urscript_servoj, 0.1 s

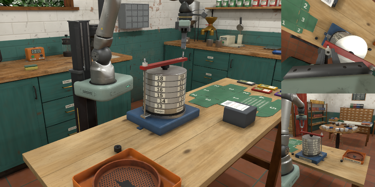R joints 0 13 10 92 -3 75 -8, 514 73 351, 0 -1 -100, 32 -95 0, 21. Torso joints 520. Base. Camera 961 -1010 512, -51 79 -34, 84 54 0
servoj([-0.0080, 0.2310, 0.1772, 1.6067, -0.0466, 1.3109, -0.1332])
rq_move(207)
set_torso([0.520])
set_base([0.000, 0.000, 0.0000])

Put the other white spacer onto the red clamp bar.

servoj([-0.0107, 0.2348, 0.1777, 1.6130, -0.0477, 1.3013, -0.1282])
rq_move(255)
set_base([0.000, 0.000, -0.0001])
